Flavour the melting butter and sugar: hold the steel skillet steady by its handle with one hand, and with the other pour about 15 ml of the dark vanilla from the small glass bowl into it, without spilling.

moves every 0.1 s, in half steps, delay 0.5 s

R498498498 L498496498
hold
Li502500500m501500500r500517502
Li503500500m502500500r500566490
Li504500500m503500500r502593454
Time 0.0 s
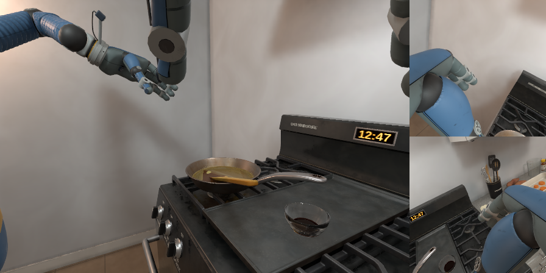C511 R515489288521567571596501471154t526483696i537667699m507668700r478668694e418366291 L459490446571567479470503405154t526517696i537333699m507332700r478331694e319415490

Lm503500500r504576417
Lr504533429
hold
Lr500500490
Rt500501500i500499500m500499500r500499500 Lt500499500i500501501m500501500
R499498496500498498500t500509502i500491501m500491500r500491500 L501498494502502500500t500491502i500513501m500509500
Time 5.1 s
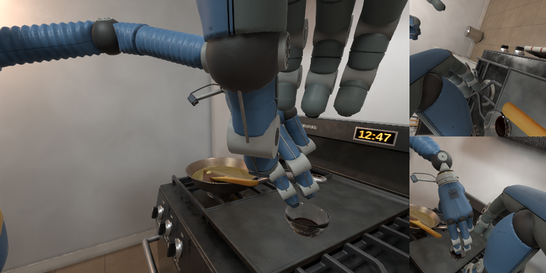C511 R518501294513589544555456571070t527527698i537623700m507623700r478624694e444378284 L540539348548588500500500600112t527494698i542357700m511356699r481435607e420447430

hold
hold
hold
R494494501 L494492503
R492492501 L492492503
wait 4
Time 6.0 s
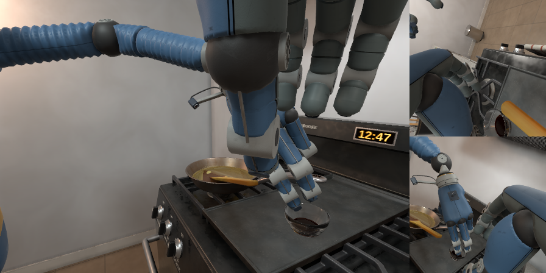C511 R518501294513589545555456571070t527527698i537623700m507623700r478624694e444378284 L540539348549587500500500600112t527494698i542357700m511356699r481435607e421448430

L502504500t500495500i500505500m500505500
L508514501
L518532501t500499500i501500500m501500500
L529548502t500494500i500502500m500502500r500500498
L537562503t500499500i500501500m500501500r501500500
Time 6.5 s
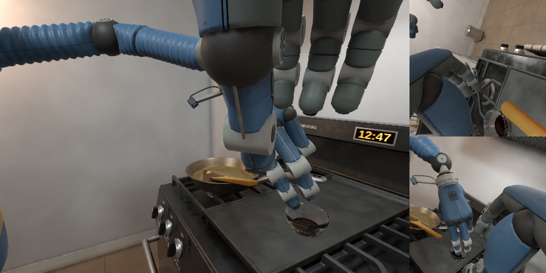C511 R517501294513589545555456571070t527527698i537623700m507623700r478624694e444378284 L540539348549587500500500600112t527494698i542357700m511356699r481435607e420448430

L540570500t500495500i500503500m500504500r500500499
L538568500t500501500i500501500m500501500r500500501
R496496503 L535564501
L529552502
L520542501
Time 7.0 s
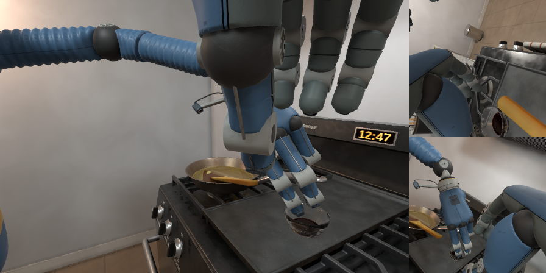C511 R517501294513589545555456571070t527527698i537623700m507623700r478624694e444378284 L543544348549587500500500600102t527488698i542361700m511360699r481435606e422452428

L514528502
L506518501
hold
hold
hold
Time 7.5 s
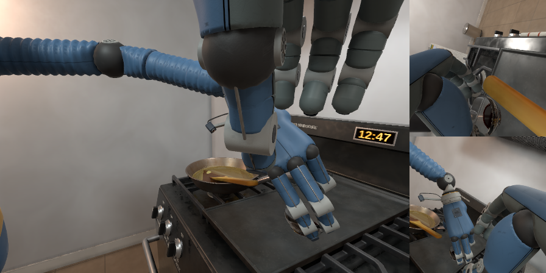C511 R518501294513589544555456571070t527527698i537623700m507623700r478624694e444378284 L551557348548588500500500600100t527488698i542362700m511362699r482435606e426466419

hold
Rt500505500i500496500m500496500r500496500 Lt500495500i500504500m500504500
Ri500495500m500495500r500495500 Lt500488500i500512500m500512500
Rt500505500i500495500m500495500r500495500 Lt500488500i500512500m500512500
Rt499500500i501500500m499500500r500496500 Lt500489500i500512500m500512500
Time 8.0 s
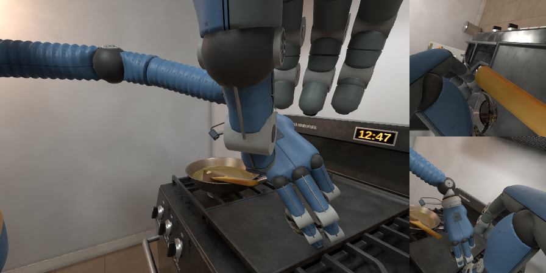C511 R517501294513589545555456571070t527527698i537623700m507623700r478624694e444378284 L553561348549587500500500600100t527488698i542362700m511362699r482435606e427471415

Rt500503500i500498500m500499500 Lt499504500i500512500m500499500
Ri500498500m500498500 Lt499500500i499500500m500500499
Rm500498500 Lt500494499m500501499r500500497
Ri500499500m500498500 Lt501487499i500498499m500504499r500500495
Lt501490500i500503500m500504500r500500495
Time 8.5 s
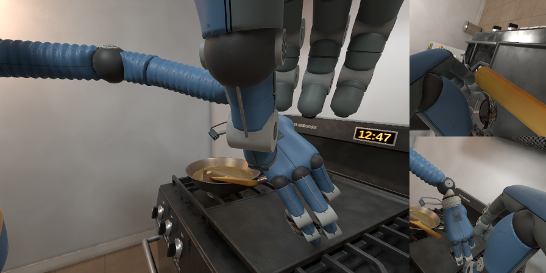C511 R517501294513589545555456571060t527532698i537617700m507618700r478618694e444378284 L553561348549587500500500600079t527478698i542374700m511372700r482435606e427471415

Lt501491500i500506500m500506500r500500495
Lm500507500r500500495
L494492501t500491499i500506499m500507499r500499495
L494486501r500499496
L490470503t500490499r500499496
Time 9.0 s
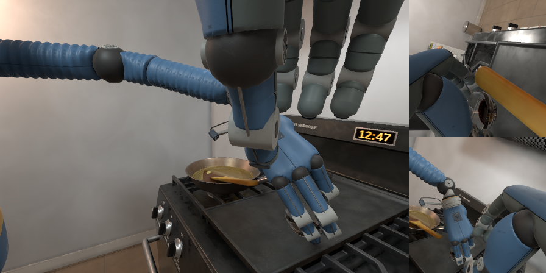C511 R518501294513589545555456571056t527534698i537616700m507616700r478616694e444378284 L553561348549587500500500600078t527477698i542374700m511373699r482435603e427471415

R498496502 L485452506r500499496
R502500512 L476428514
R508506525 L465408521r500498497
R518518552 L453392535
R530528576500502498500 L443388549498498502500e470426573
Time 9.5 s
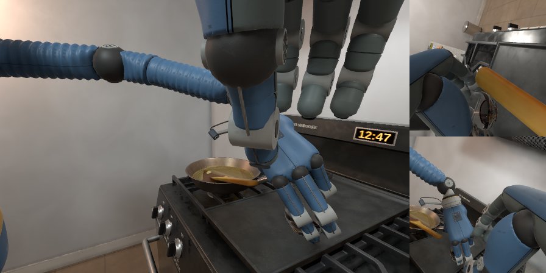C511 R518501294513589545555456571056t527534698i537616700m507615699r478616694e444378284 L553560348549587500500500600077t527478698i542376700m511374699r482434595e427470415

R539538597 L432396563498496502500
R545542611500504498500 L426408576499490504500
R548546616e527552573 L424426584499482506500
R548546618500506498500e527554573 L424444588497474509500
R550548620e525556573 L430462589498466512500
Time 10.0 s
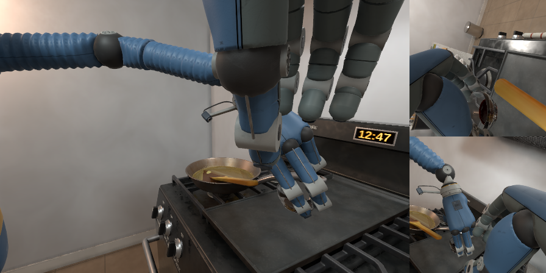C511 R519503298512589545555456571056t527534698i537616700m507615699r478616694e444379285 L548546352550586501499500600077t527478698i542376700m511374699r482432590e424459424

R550548620500506498500e524556569 L438476586496458517500
R550546622501506496500e524558567 L447486581495454523500
R550548620501506496500e522560565 L457494575494450525500
R550548620501506496500 L464500570492450527500
R548548620e526556541 L470504567490450528500
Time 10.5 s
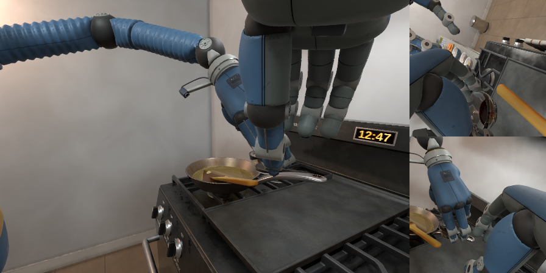C511 R529513321513589544556457571055t527534698i537615700m507615699r478616694e448387299 L534531368548587506486501599077t527478698i542376700m511374699r482432590e411435444

R548546622501506496500e532550524 L473508565486450530500
R548546622501506496500e532552524 L475510564484452529500
R550544622501506496500e529560534 L479512564482452529500
R548546620501506496500e534564527 L483516565480454529500
R545548613e541564514 L487516561478458528500
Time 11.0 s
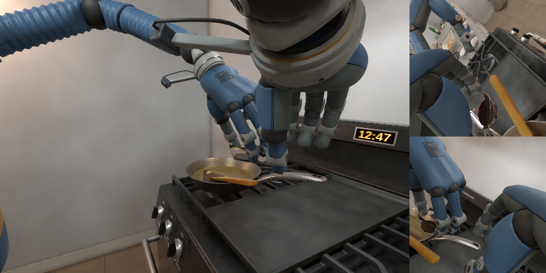C511 R539522341513589544558457569055t527534698i537615700m507615699r478616694e450395309 L526531381533593513458502591077t527478698i542376700m511374699r482432590e404422445

R539552599501506496500e541566514 L490516556479462523500
R529558575 L492512544483472519500
R516562550 L493508531488480512500
R506562527 L494502517493488507500
R498554514
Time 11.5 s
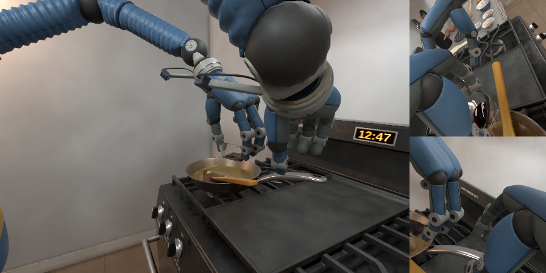C511 R548531364514589543560458568055t527534698i537615700m507615699r478616694e454403314 L520534393511599508432501573077t527478698i542376700m511374699r482432590e402417445

R497542505
R496528501
hold
R498506500
L498496500
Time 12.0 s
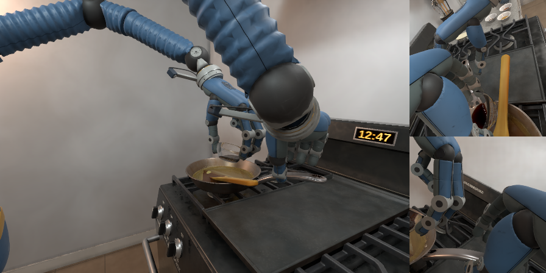C511 R553543377516589543561457567055t527534698i537615700m507615699r478616694e460413317 L519537400500600498421501561077t527478698i542376700m511374699r482432590e401421448

hold
hold
hold
hold
hold
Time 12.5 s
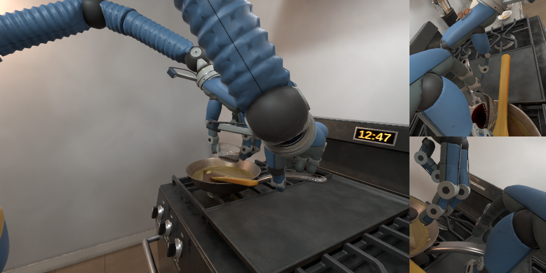C511 R553548377517589543561456566055t527534698i537615700m507615699r478616694e462418318 L519537400499600499420500560077t527478698i542376700m511374699r482432590e401420448

L498496498
R498496498 L497496496
hold
hold
hold
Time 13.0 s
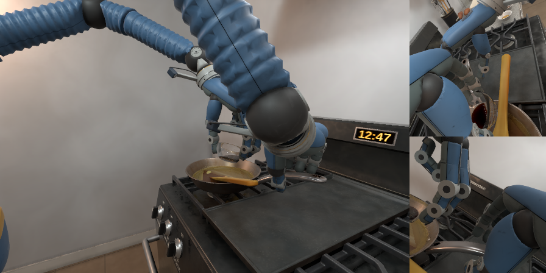C511 R553549377517589543561456566055t527534698i537615700m507615699r478616694e462418318 L519537400499600499420500560077t527478698i542376700m511374699r482432590e402420448

R496496499
hold
hold
Rt500509500i500492500m500492500r500491500 L498498502498498500500
Rt500512500i500488500m500488500r500488500 L499498504496498503500
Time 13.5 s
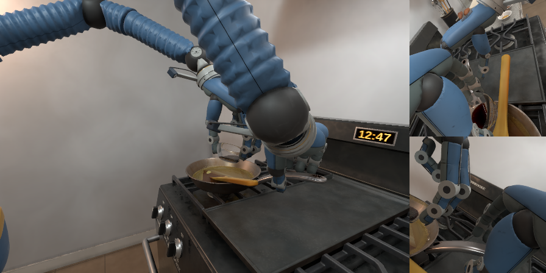C511 R553549377517589543561456566055t527534698i537615700m507615699r478616694e462418318 L519537399499600499420500560077t527478698i542376700m511374699r482432590e402420448

Rt500512500i500488500m500488500r500488500 L497502509493494505500
Rt500511500i500488500m500488500r500488500 L498504512491492505500
Rt499511500i500488500m500501500r500501500 L499506518489490508500
Rt500500499i500499499m500499499r500498499 L499506520487488508500
Rt500503498i500502499m500498499r500497499 L499506522485488510500
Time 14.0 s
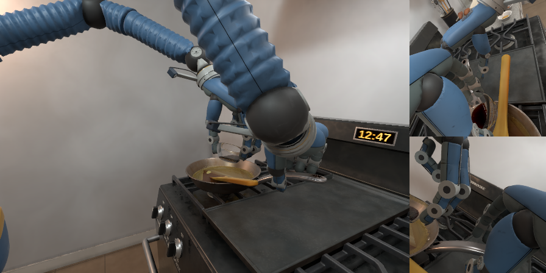C511 R553548377517589543561456566041t527541698i537608700m507608700r478609694e462418318 L519537400499600498420500560077t527478698i542376700m511374699r482432590e402421448

Rt501506497i500499498m500495499r500498499 L499506520485488510500
Rt501509497i500497499r500498499 L500506516487488508500
Rt501509498 L500506512487490508500
Rt501509498i500497500r500499500 L501504510487490508500
L501504508485492508500
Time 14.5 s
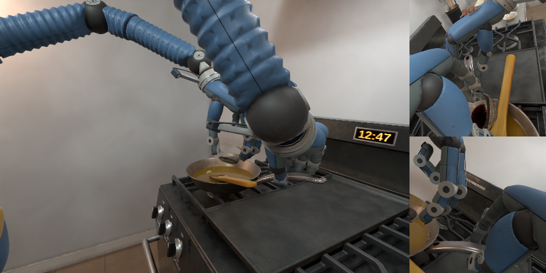C511 R553548377517589543560456567028t526547699i537599700m507603700r478604694e462418318 L519538402495600492417500556077t527478698i542376700m511374699r482432590e402424450

L503506508483492509500
L505506509479490509500
L503510510477488511500
L505510509475488512500
L505508509475488512500
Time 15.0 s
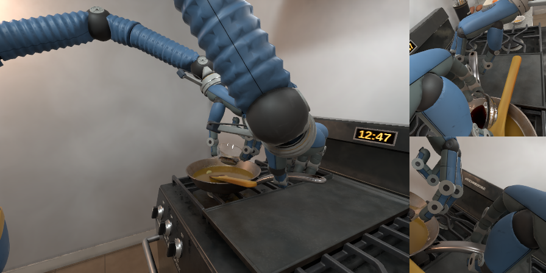C511 R553549377517589543560456567026t527548698i537598699m507602700r478603694e462418318 L519540404490598482413500550077t527478698i542376700m511374699r482432590e402429454

L505506509475488512500
L504504512475488510500
L504500512475488510500
L502498514475488510500
L502496512473488510500
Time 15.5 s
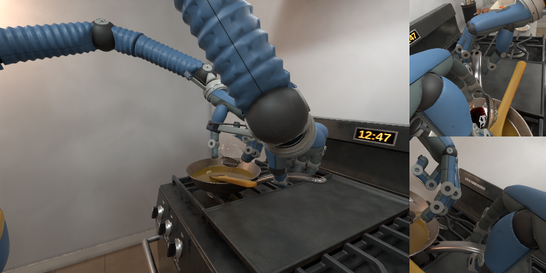C511 R553549377517589543560456567026t527548698i537598699m507602700r478603694e462418318 L521542405485593468410500544077t527478698i542376700m511374699r482432590e403438457

L502494512473488510500
L502496512473488510500
L502496512475488510500
L502496512475488508500
L500496512473488508500
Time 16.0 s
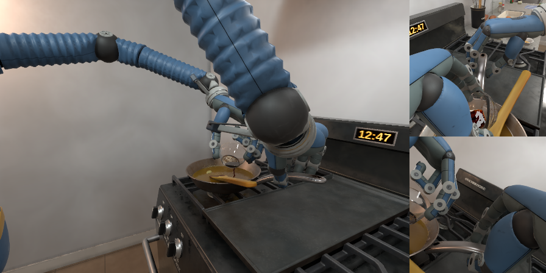C511 R553549377517589543560456567026t527548698i537598699m507601700r478603694e462418318 L522542407481585450407500537077t527478698i542376700m511374699r482432590e404450460

L502496514473486508500
L500498514473488508500
L500498512473488508500
L498498510475488506500
L498498510477490506500
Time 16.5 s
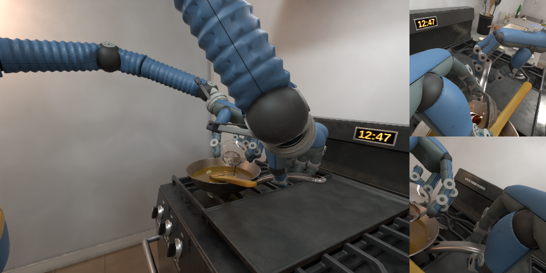C511 R553549377517589543560456567026t527548698i537598699m507601700r478603694e462418318 L523542408480575437405500530077t527478698i542376700m511374699r482432590e404457462

L497498509482492505500
L497496505486494504500
L496498501
hold
hold
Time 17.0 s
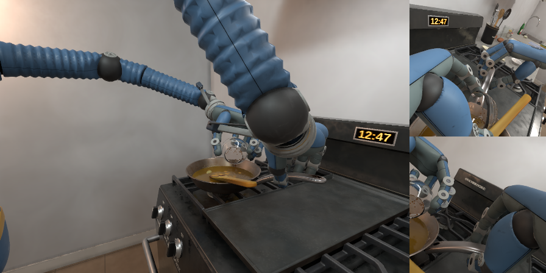C511 R553549377517589543560456567026t527548698i537598699m507601700r478603694e462418318 L523541410482562423403500523077t527478698i542376700m511374699r482432590e402466464

hold
Rt501504499i500499499m500498499 L495496497504502499500
Rt500499500i500499500m500499500r500499500 L495494493510504497500
Rt500499500i500502500m500502500r500502500 L494494487521510495500
Rt500498500i500503500m500503500r500504500 L493492481533514491500
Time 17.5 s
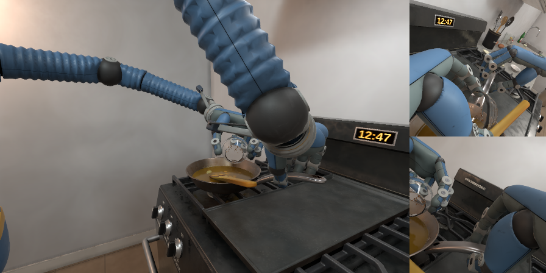C511 R553549377517589543560456567026t527548698i537597699m507601700r478603694e462418318 L524541411484555418402500520077t527478698i542376700m511374699r482432590e401470465

Rt500497500i500505500m500505500r500505500 L490494475545518487500
Rt500492500i500510500m500508500r500508500 L490494471552522484500
R497490496t500485500i500518501m500515500r500514500 L487494470556524482500
R499482496t500479500i500523501m500518500r500515500 L485494470558524479500
R499466496i500518500m500516500r500515500 L484490472557524477500
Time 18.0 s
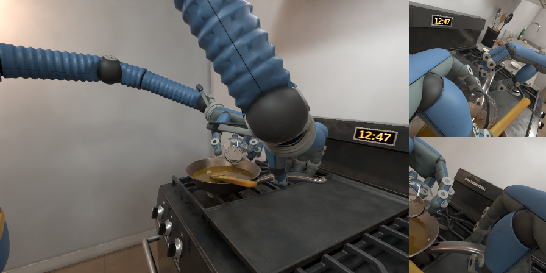C511 R553548377517589543560456567030t526546698i537599699m507603700r478605694e462418318 L523541410482562424403500523077t527478698i542376700m511374699r482432590e402466464

R499450494t500492500 L480484475557526475500
R495436482 L480476473556528471500
R491428467e487462482 L479470469554530470500
R483428442e488458473 L482464458554532468500
R478430420 L484462446552538466500
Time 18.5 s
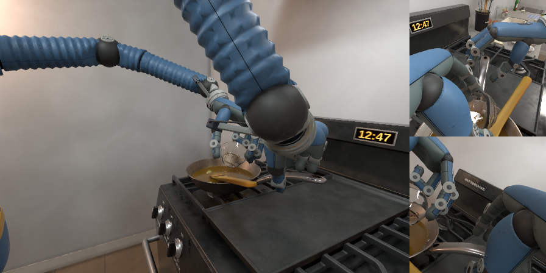C511 R553547377517589543561456566075t526524698i537625700m507624700r478624694e462416318 L522542406481586452407500537077t527478698i542376700m511374699r482432590e404448460

R471436399 L488460435547542465500
R465440384 L493462426543548465500
R463442374 L500464421539554466500
R461444372 L506466418533558467500
R461444370 L512470419527560466500
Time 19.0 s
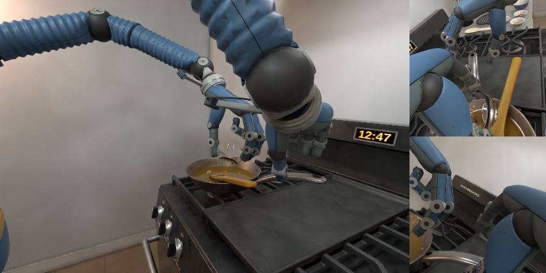C511 R552536371517589543561456566080t526522698i537628699m507628700r478628694e458409315 L520539403492599485415501552077t527478698i542376700m511374699r482432590e402430454

R459444371e496458432 L519474420521562465500
R457444371 L523480422517564465500
R457444371 L530484419513564466500
R459444371 L540490415508564471500
R459444373 L549498410504562475500
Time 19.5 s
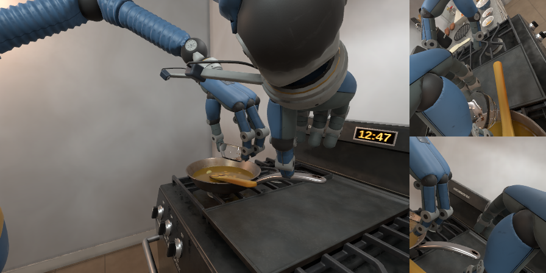C511 R547525349518588543560455566080t526522698i537628699m507628700r478628694e455397304 L521533390515598512436500577077t527478698i542376700m511374699r482432590e402416443

R462450380 L563512404501554482500
R466454394 L570528401498544486500
R472464419 L576550402497530492500
R479472442 L575572408497518494500
R487484468 L569594421
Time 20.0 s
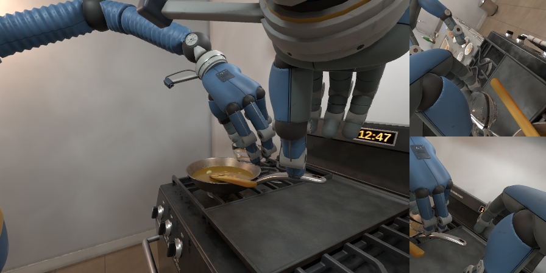C511 R539513322518588543560455566080t526522698i537628699m507628700r478628694e451385288 L530530372543590510478499598077t527478698i542376700m511374699r482432590e408428444

R492490485 L561610436
L546612455
L534602471
L518578483
L507554493
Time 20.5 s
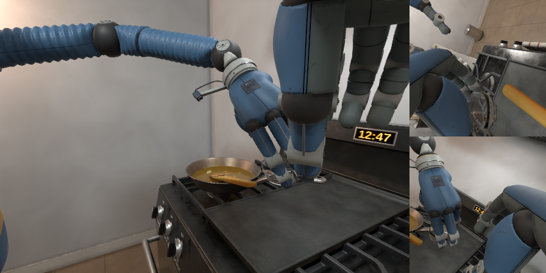C511 R535507307518588544561455566080t526522698i537628699m507628700r478628694e448380279 L544538356547588500500500600077t527478698i542376700m511374699r482432590e419448433

L500530498
R496496501 L496516501
hold
hold
hold
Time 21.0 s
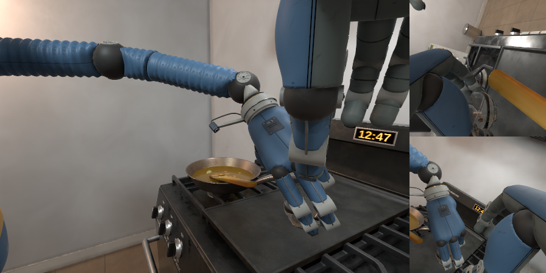C511 R535507305517589543561456566080t526522698i537628699m507628700r478628694e447379278 L553558348548588499501501600077t527478698i542376700m511374699r482432590e427468416

hold
L496498501
hold
R497496505
hold
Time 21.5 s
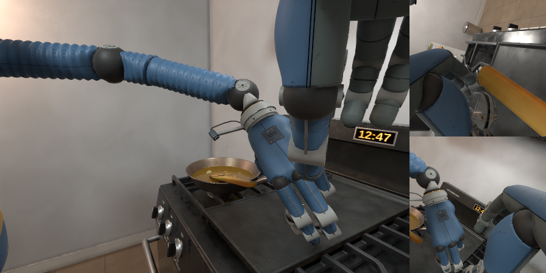C511 R535507305517589543561456566080t526522698i537628699m507628700r478628694e447379278 L553561348549587500500500600077t527478698i542376700m511374699r482432590e427471415

hold
hold
Lt502490500i499504500r499499500
hold
hold
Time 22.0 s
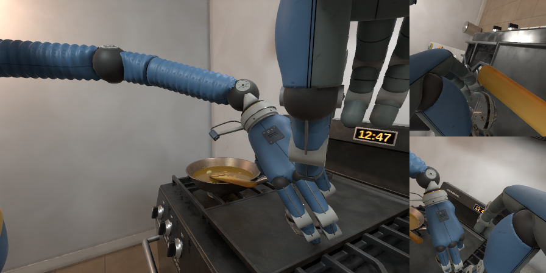C511 R535507305517589543561456566080t526522698i537628699m507628700r478628694e447379278 L553561348549587500500500600077t527478698i542376700m511374699r482432590e427471415

Lt501495500i500502500m500503500
Lt499500500i501500500m500501500r501501500
Lt500502500i500499500m500499500
Lt500503500i500497500m500497500
L494498501t500504500i500496500m500496500
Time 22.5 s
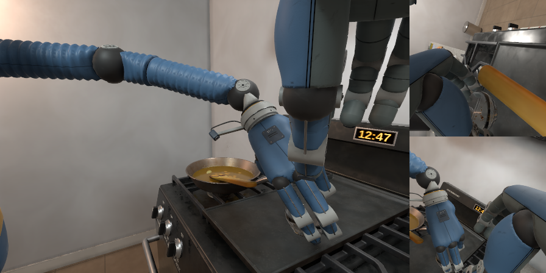C511 R535507306517589543561456566080t526522698i537628699m507628700r478628694e447379278 L553561348549587500500500600077t527478698i541376700m511374699r481431590e427471415

Lt500507500i500490500m500492500r500501504
Lt500507500i500489500m500491500r500502508
Lr500504510
Lr500502510
Lt500501500i500495500r500501507
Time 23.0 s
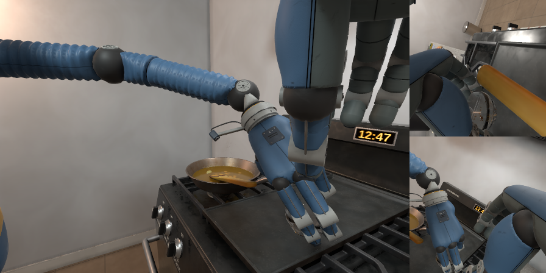C511 R535507306517589543561456566080t526522698i537628699m507628700r478628694e447379278 L553561348549587500500500600082t527481698i542374700m511372700r482432590e427471415

L494494499i500495500r500500505
L490490498i500494500
L486482498i500493499
L480470499e499498506
L474454500i500500499e495478519
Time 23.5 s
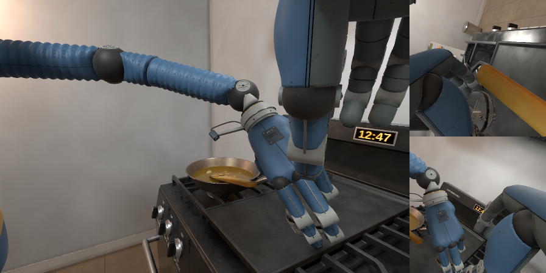C511 R535507306517589543561456566080t526522698i537628699m507628700r478628694e447379278 L553561348549587500500500600098t527488698i542365700m511362699r482436603e427471415

L464436503i500503501e491462532
L452416503i500503501
L444400502
L436388501
L432382502
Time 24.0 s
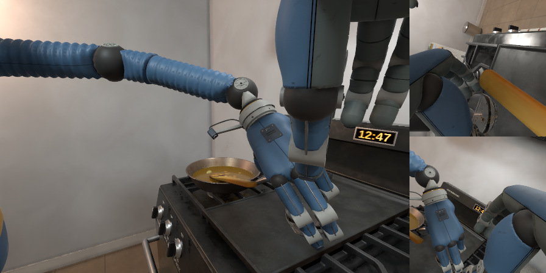C511 R535507305517589543561456566080t526522698i537628699m507628700r478628694e447379278 L552559348549587500500500600102t527488698i542359699m511362699r482436606e426469416

L432382502
L436392501
L448410502
L460432502
L474456500
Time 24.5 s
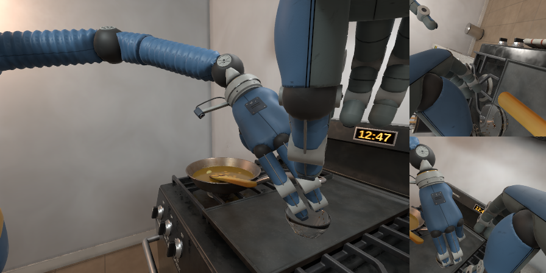C511 R535507306517589543561456566080t526522698i537628699m507628700r478628694e447380278 L543543348550586500499500600100t527489698i542362700m511362699r482436606e422454427

L484474500
hold
hold
hold
hold
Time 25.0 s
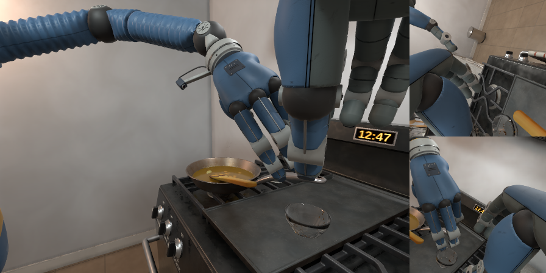C511 R535507306517589543561456566080t526522698i537628699m507628700r478628694e447380278 L533526348550587500500500600100t527489698i542362700m511362699r482436606e416436435

hold
hold
hold
L496496503
hold
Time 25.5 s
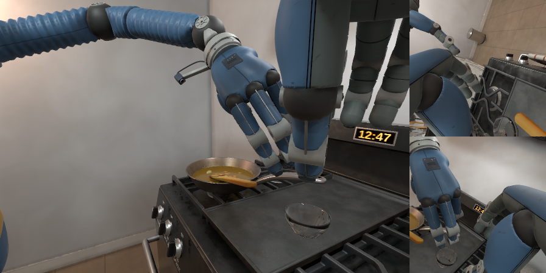C511 R535507306517589543561456566080t526522698i537628699m507628700r478628694e447380278 L532524348549587500500500600100t527489698i542362700m511362699r482436606e415434435

hold
L496496503
hold
hold
hold
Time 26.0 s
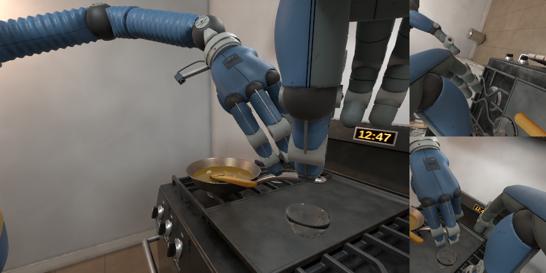C511 R535507306517589543561456566080t526522698i537628699m507628700r478628694e447380278 L532524348549587500500500600100t527489698i542362700m511362699r482436606e415434435

hold
hold
hold
hold
hold
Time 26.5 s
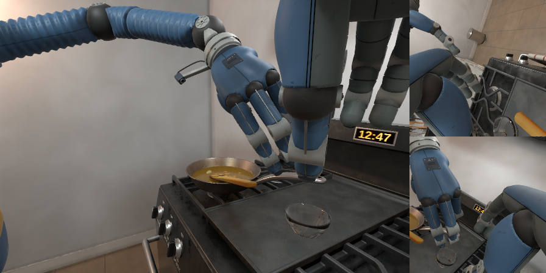C511 R535507306517589543561456566080t526522698i537628699m507628700r478628694e447380278 L532524348549587500500500600100t527489698i542362700m511362699r482436606e415434435

hold
hold
hold
hold
hold
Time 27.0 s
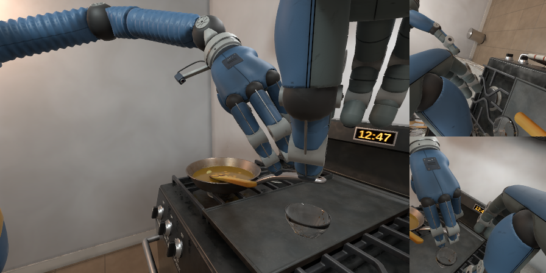C511 R535507306517589543561456566080t526522698i537628699m507628700r478628694e447380278 L532524348549587500500500600100t527489698i542362700m511362699r482436606e415434435

hold
hold
hold
hold
hold
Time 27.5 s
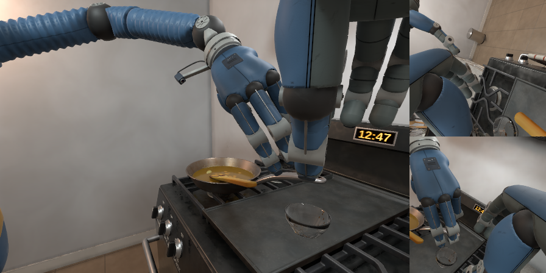C511 R535507306517589543561456566080t526522698i537628699m507628700r478628694e447380278 L532524348549587500500500600100t527489698i542362700m511362699r482436606e415434435

done
